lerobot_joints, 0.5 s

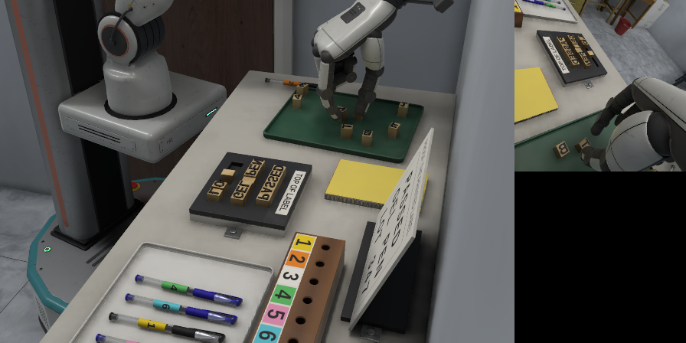R joints -5 30 71 -71 133 89, 614 -48 63, 3 4 -100, -69 -72 -5, 6, tips 29 46 177, 30 89 178, 7 57 90, -14 54 83, -30 54 78. Torso joints 295. Camera 1029 -981 598, -46 70 -55, 84 54 -2
{"j1.pos": -4.7, "j2.pos": 30.3, "j3.pos": 70.5, "j4.pos": -71.0, "j5.pos": 132.6, "j6.pos": 89.1, "grip.pos": 4, "thumb_x.pos": 29.2, "thumb_y.pos": 45.8, "thumb_z.pos": 177.1, "index_x.pos": 30.1, "index_y.pos": 89.2, "index_z.pos": 177.6, "middle_x.pos": 7.3, "middle_y.pos": 57.0, "middle_z.pos": 90.5, "ring_x.pos": -14.1, "ring_y.pos": 53.5, "ring_z.pos": 83.4, "little_x.pos": -30.3, "little_y.pos": 53.5, "little_z.pos": 77.7, "t1.pos": 294.9}

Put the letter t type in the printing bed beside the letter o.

{"j1.pos": -4.5, "j2.pos": 30.2, "j3.pos": 70.6, "j4.pos": -70.9, "j5.pos": 132.4, "j6.pos": 88.8, "grip.pos": 4, "thumb_x.pos": 29.0, "thumb_y.pos": 45.3, "thumb_z.pos": 177.1, "index_x.pos": 30.0, "index_y.pos": 88.8, "index_z.pos": 178.0, "middle_x.pos": 7.4, "middle_y.pos": 57.1, "middle_z.pos": 90.4, "ring_x.pos": -14.4, "ring_y.pos": 53.6, "ring_z.pos": 83.3, "little_x.pos": -29.6, "little_y.pos": 53.6, "little_z.pos": 77.7, "t1.pos": 294.9}
